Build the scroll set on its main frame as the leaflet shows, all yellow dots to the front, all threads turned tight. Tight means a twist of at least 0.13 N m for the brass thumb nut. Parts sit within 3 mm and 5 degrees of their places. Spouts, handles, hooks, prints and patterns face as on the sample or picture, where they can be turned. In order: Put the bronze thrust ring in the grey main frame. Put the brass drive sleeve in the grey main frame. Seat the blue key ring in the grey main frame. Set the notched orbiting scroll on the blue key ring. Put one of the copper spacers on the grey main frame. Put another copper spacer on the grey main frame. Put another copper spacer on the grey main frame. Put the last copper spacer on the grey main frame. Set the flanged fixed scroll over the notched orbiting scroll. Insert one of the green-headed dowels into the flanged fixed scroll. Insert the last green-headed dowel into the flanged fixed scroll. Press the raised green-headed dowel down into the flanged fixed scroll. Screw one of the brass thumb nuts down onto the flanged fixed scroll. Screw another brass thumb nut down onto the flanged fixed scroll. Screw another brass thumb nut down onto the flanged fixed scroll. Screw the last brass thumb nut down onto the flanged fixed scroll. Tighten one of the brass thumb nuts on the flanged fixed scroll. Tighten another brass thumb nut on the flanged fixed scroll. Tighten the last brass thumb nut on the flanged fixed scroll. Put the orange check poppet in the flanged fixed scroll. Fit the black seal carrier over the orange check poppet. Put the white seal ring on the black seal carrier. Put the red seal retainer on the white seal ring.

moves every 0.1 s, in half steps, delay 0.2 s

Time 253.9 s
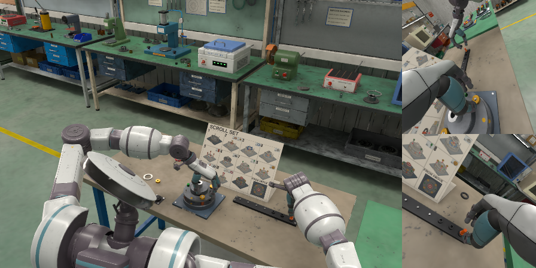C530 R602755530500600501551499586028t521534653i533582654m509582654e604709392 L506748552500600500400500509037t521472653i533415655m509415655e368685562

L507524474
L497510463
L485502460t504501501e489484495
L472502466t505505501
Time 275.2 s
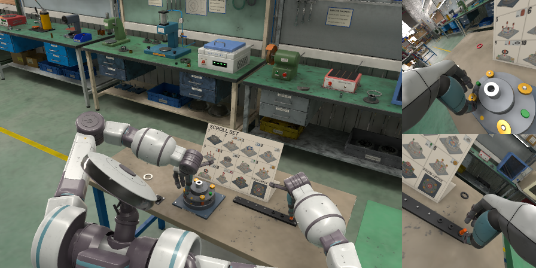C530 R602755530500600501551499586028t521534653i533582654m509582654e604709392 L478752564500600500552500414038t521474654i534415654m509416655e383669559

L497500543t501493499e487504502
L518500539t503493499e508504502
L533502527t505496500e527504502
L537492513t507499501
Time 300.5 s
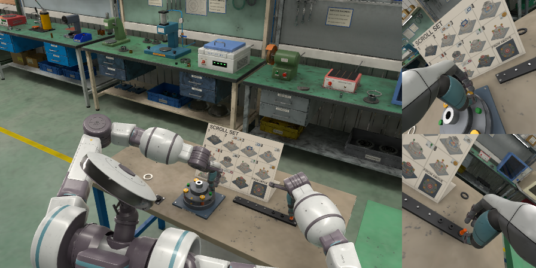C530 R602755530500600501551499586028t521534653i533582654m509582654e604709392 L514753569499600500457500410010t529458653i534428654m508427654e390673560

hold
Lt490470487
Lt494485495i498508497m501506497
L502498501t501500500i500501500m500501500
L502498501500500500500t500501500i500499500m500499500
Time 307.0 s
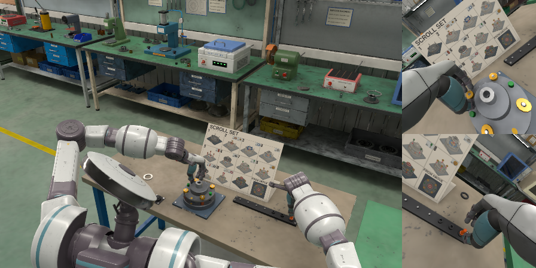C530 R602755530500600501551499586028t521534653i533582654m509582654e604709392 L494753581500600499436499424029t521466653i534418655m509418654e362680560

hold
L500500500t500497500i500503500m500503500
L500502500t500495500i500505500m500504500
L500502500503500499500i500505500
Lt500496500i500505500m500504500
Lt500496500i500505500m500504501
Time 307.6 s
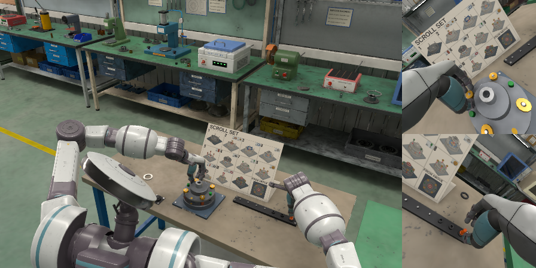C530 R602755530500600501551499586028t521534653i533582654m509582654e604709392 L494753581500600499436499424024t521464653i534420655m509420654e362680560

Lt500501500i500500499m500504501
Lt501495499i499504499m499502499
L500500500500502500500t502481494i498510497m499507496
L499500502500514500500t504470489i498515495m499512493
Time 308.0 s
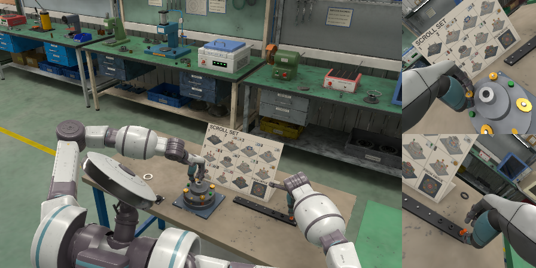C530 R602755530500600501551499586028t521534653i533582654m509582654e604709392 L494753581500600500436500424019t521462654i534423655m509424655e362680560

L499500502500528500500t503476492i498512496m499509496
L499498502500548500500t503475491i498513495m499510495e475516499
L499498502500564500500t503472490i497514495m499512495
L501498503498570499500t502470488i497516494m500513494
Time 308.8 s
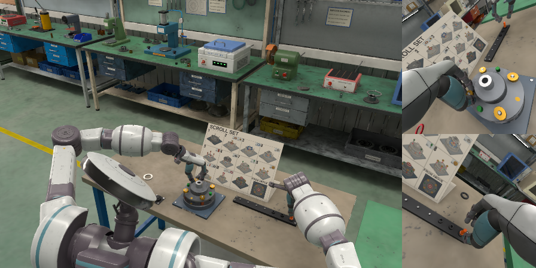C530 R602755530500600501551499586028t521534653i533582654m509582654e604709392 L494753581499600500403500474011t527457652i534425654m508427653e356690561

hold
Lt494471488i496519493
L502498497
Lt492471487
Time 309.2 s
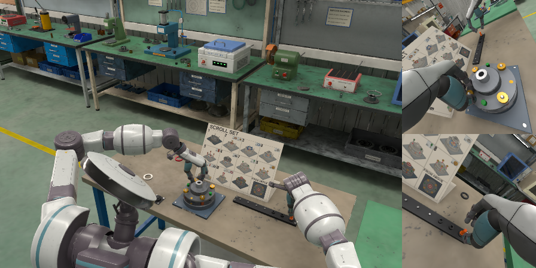C530 R602755530500600501551499586028t521534653i533582654m509582654e604709392 L494753582500600500400500498010t528457652i535425655m508429652e357694562

Lt495483494i498511497m500505498
L502496497t500498500i500501500m500501500
L502496497500500500500t500501500i500499500m500499500
L502496497500496500500
L502498497500486500500t499500499i500499499m500499499
L500498496500474500500t499500500m500499500
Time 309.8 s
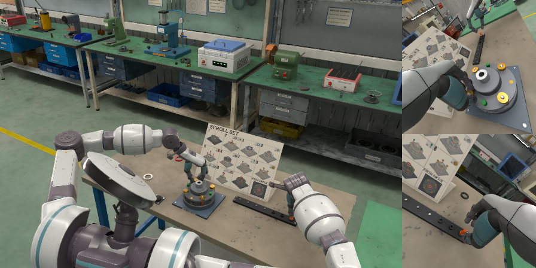C530 R602755530500600501551499586028t521534653i533582654m509582654e604709392 L494753582500600500400500497014t529459653i535423655m507428653e357694562

L500498496500462500500t499503500i500496500m500495500e498460492
L502498497500446500500t496505500m501492501
L501500498500436500500t494505500i499497500m502491501e501468494
L501500498500428500500m502496501e509514505
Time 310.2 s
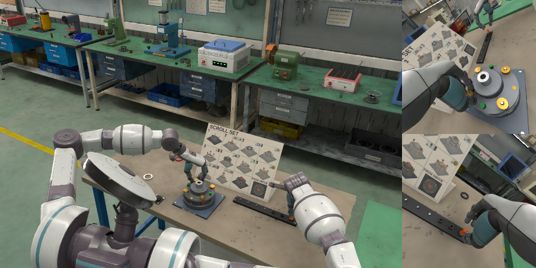C530 R602755530500600501551499586028t521534653i533582654m509582654e604709392 L494753582500600500402500481017t528461653i535422654m507425653e356690561

L500502500500422500500e521550515
L502502501503428499500e528542515
L502500501503456499500t499500500
hold
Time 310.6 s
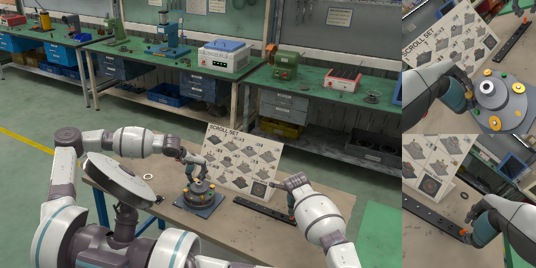C530 R602755530500600501551499586028t521534653i533582654m509582654e604709392 L494753581499600499422499438027t522465653i534419654m509418654e358690561

hold
hold
L498502499500498500500
Lt500496500i500504500m500504500
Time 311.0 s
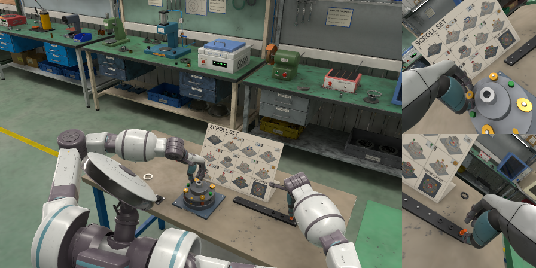C530 R602755530500600501551499586028t521534653i533582654m509582654e604709392 L494752581500600500435500424027t522465653i534419654m509418654e360693562

L501502498
Lt500496500i500504500m500504500
Lt500497500i500504500m500504500
Lt500497500i500504500m500499500
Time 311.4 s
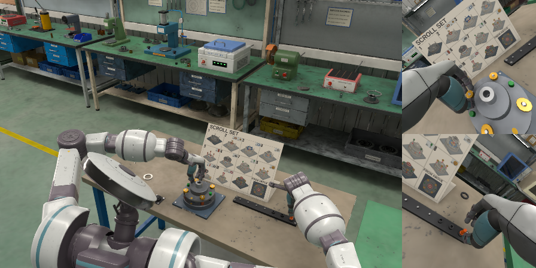C530 R602755530500600501551499586028t521534653i533582654m509582654e604709392 L494753581500600500436500423020t522462653i534422654m509421654e361693562

Lt500501500i499500500m499500500
L498500499500502500500t501488497i499505498m499506498
L498500499500514500500t502478492i498510496m499511495
L500500500500530500500t502481494i499510497m500509497
L500500500500550500500t502479493i498511496m500510496
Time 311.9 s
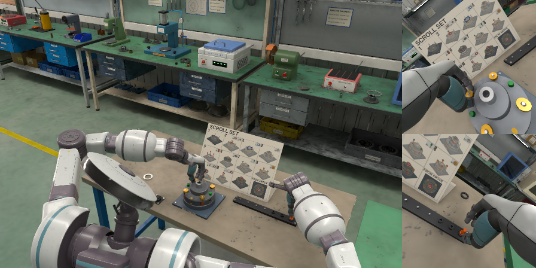C530 R602755530500600501551499586028t521534653i533582654m509582654e604709392 L494753581500600500435500424016t522459653i533424654m509423654e361693562

L500500500500564500500t501476491i498513495m500511495
L500500500499572502500t500473490i498515495m499512495e484524500
L500500500499572502500t498474490m499511495
L500500500498568499500t497478492i498511496m500509496
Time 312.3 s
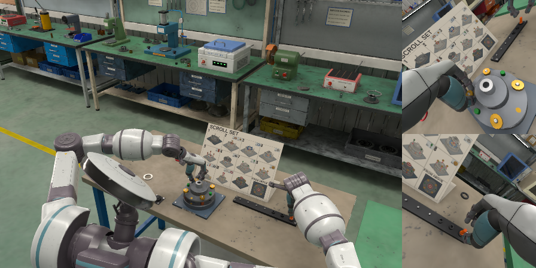C530 R602755530500600501551499586028t521534653i533582654m509582654e604709392 L494753581499600500409499458013t526458652i534425654m508425653e356697562

L502500501498560499500t496478491i498511496e509532505
L501500498498538499500t496475490i497514495m501509496
Lt496472488i497517494m500510496
L503498495500504500500t495472488
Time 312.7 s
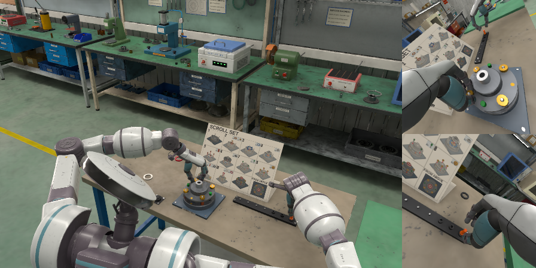C530 R602755530500600501551499586028t521534653i533582654m509582654e604709392 L494753582500600500400500496011t527457652i534424654m508427653e357703563

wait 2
Lt497486495i498508497m500504498
Lt500500499i499500500m501500500
L502498497499496502500t500501500i500499500m500499500
L500498496499490502500
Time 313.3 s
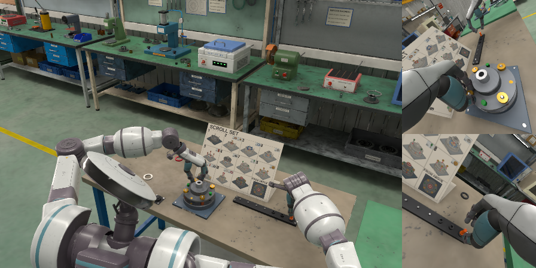C530 R602755530500600501551499586028t521534653i533582654m509582654e604709392 L494753582500600500400500498011t527457652i534424654m507428653e357703563

L501498494500480500500t499500500i500499500m500498500
L500498496500468500500i500499500
L500500496500450500500t500502500i500497500m500496500
L499500497502436501500e498492499
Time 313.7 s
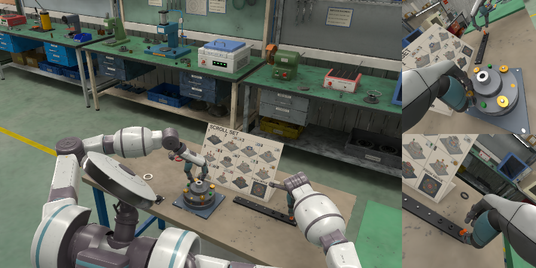C530 R602755530500600501551499586028t521534653i533582654m509582654e604709392 L494753581500600499401500485017t526461653i534422654m507425653e356701562

L499500497502424501500t500501499m500497499e509532505
L500502500502414501500m500499500e526556511
L501500503503422499500
L502500501503452499500m500501500
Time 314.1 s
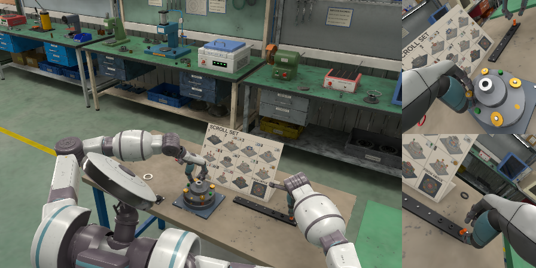C530 R602755530500600501551499586028t521534653i533582654m509582654e604709392 L494753581499600499421499439021t526462652i534420654m507421653e358705563

Lt501499501
Lm500501500
Lt503499501m500501500
Lt498502501m502498502
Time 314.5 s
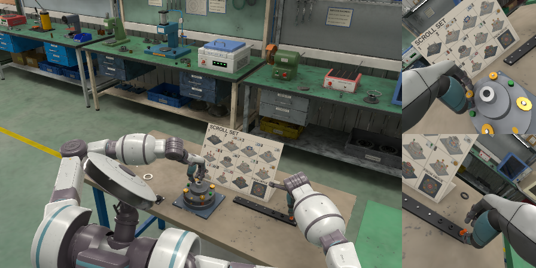C530 R602755530500600501551499586028t521534653i533582654m509582654e604709392 L494753581500600499435500424021t524463652i534420654m507422653e360706564

Lt497499500i500503500m502501501
L503502499502496501500t497496500i500504500m501503501
Lm500505500
Lt500499500i500504500m500499500
Lt500501500i500504500
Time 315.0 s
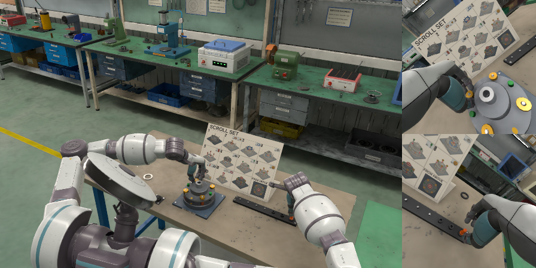C530 R602755530500600501551499586028t521534653i533582654m509582654e604709392 L494753581500600500435500424019t522462653i534422654m509422654e361706564

Li500502500
Lt501489497i499503499m500507498
Lt502478493i498509497m499512496
L500500500500510500500t502478493
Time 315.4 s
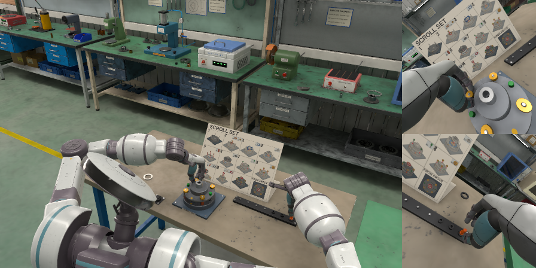C530 R602755530500600501551499586028t521534653i533582654m509582654e604709392 L494753581499600500436500423019t521462653i534425655m509421655e361706564

L500500500500526500500t502477492i498510496m499512495
L500500500497546501500t502476492i498510496
L500500500497562501500t502473490i498512495m500513494
L500500500498570499500t501470489i498515495m500514494
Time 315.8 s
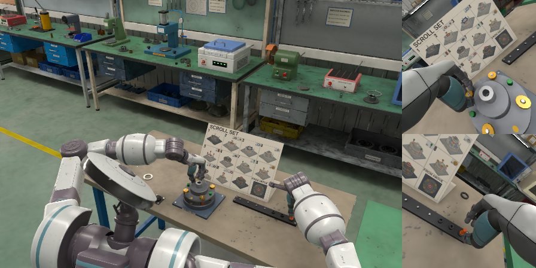C530 R602755530500600501551499586028t521534653i533582654m509582654e604709392 L494753581499600501430500428014t522459653i534425654m508424654e360706564

L500500500500574500500t499468487i497516494m499515494
L502500501498570499500e500520500
L503500499498564499500t496469487m499515493
L503500499498542499500m500513494
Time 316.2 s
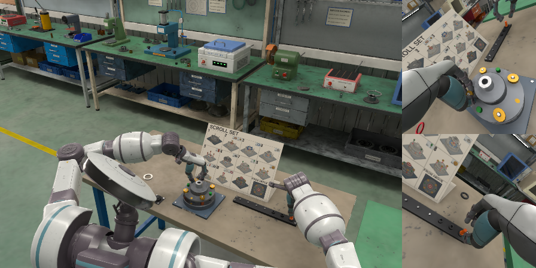C530 R602755530500600501551499586028t521534653i533582654m509582654e604709392 L494753581499600500406499467012t527458653i534426654m509425654e357711563

L502500497500520500500
L502498497t493470487i498516494m501510495
hold
Lt492470487
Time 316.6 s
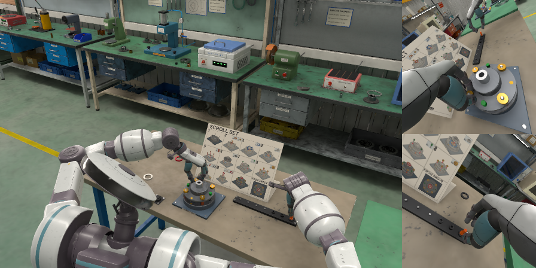C530 R602755530500600501551499586028t521534653i533582654m509582654e604709392 L494753581499600500400499497010t528457653i533425654m507429653e358714563

Lt495481493i498510497m500506497
L502498497t499497499i499502499m500501499
L501498498502500501500t500501500i499500500m499500500
Li500499500m500499500
Lt499500500m500499500
Li500499500m500498500
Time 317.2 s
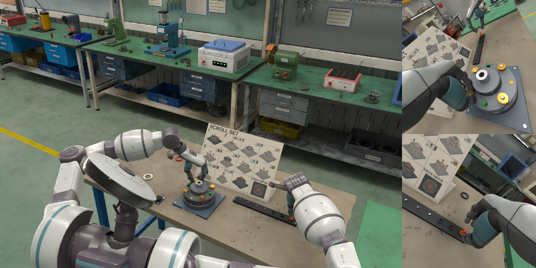C530 R602755530500600501551499586028t521534653i533582654m509582654e604709392 L494753582499600500400499497013t529459653i534424654m507428653e358714563

Lt499503500i500496500m500496500
Lt496506500i500493500m501491501
L500494500t494507500m502490501
L500480500t495504500i500497500
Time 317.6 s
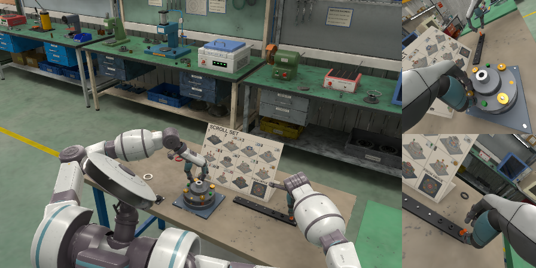C530 R602755530500600501551499586028t521534653i533582654m509582654e604709392 L494753582499600501400499497018t528462653i534421654m507425653e358714563

L502464497500498500500t497501500i500501500m501498500
L508448491500496500500t498500500i500501500m500501500
L520442479500492500500e515460502
L537446462500486500500e530456504
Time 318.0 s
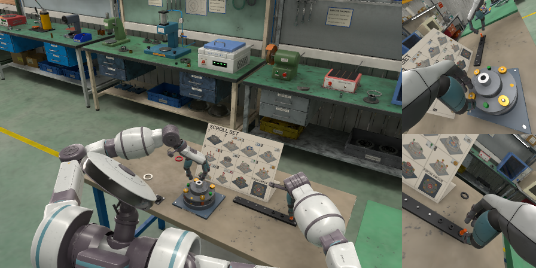C530 R602755530500600501551499586028t521534653i533582654m509582654e604709392 L495746581499600501400499496029t522467653i534418654m509417654e359711564

L548460440500480500500e533456504
L547476423500476500500e536462503
L530486413500474500500e523464500
L505498407500474500500e501472498
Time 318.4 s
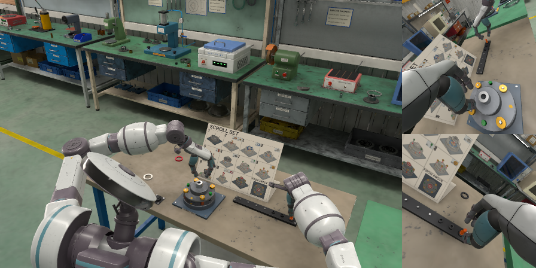C530 R602755530500600501551499586028t521534653i533582654m509582654e604709392 L502738572499600500401499485029t522467653i534418654m509418654e364704564

L486512412498476499500e490480496
L480530429498480499500
L483550452498486499500
L491564476
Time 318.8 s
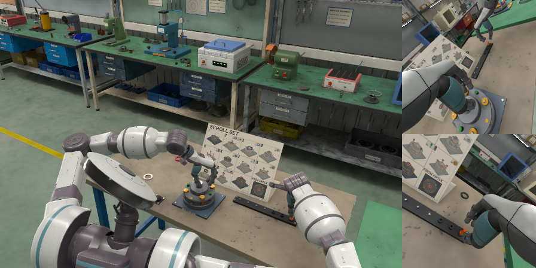C530 R602755530500600501551499586028t521534653i533582654m509582654e604709392 L503739554499600500405499468029t522467653i534418654m509418654e366698564

L498562492500498500500
L500546500
L500526500
hold
